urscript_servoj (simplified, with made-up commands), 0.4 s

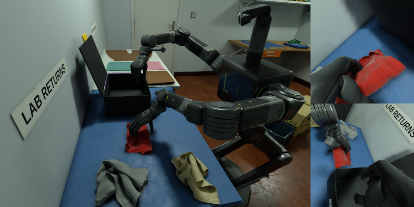R joints 133 53 -117 95 120 -53 -17, 545 -218 194, -1 0 -100, 64 77 0, 24, tips 15 20 124, 15 74 125, 6 44 74, -10 40 66, -21 39 60. L joints 104 18 -108 96 54 -69 90, 562 14 18, 0 1 -100, -100 0 0, 84, tips 15 2 125, 21 -97 126, 4 -99 125, -13 -100 122, -28 -98 105. Torso joints 189. Base. Camera 643 629 577, -19 -82 -53, -98 19 5
right: servoj([2.3143, 0.9240, -2.0494, 1.6568, 2.0909, -0.9299, -0.2948])
right: rq_move(191)
right: set_thumb([0.015, 0.020, 0.124])
right: set_index([0.015, 0.074, 0.125])
right: set_middle([0.006, 0.044, 0.074])
right: set_ring([-0.010, 0.040, 0.066])
right: set_little([-0.021, 0.039, 0.060])
left: servoj([1.8101, 0.3156, -1.8850, 1.6817, 0.9394, -1.2054, 1.5707])
left: rq_move(31)
left: set_thumb([0.015, 0.002, 0.125])
left: set_index([0.021, -0.097, 0.126])
left: set_middle([0.004, -0.099, 0.125])
left: set_ring([-0.013, -0.100, 0.122])
left: set_little([-0.028, -0.098, 0.105])
set_torso([0.189])
set_base([0.000, 0.000, 0.0000])

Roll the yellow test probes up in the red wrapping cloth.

right: set_index([0.015, 0.073, 0.125])
right: set_little([-0.021, 0.039, 0.059])
left: servoj([1.8070, 0.3153, -1.8863, 1.6803, 0.9356, -1.2034, 1.5717])
left: rq_move(17)
left: set_thumb([0.015, 0.005, 0.124])
left: set_index([0.021, -0.099, 0.125])
left: set_middle([0.004, -0.100, 0.125])
left: set_ring([-0.013, -0.096, 0.122])
left: set_little([-0.028, -0.097, 0.106])
set_base([0.000, 0.000, 0.0001])
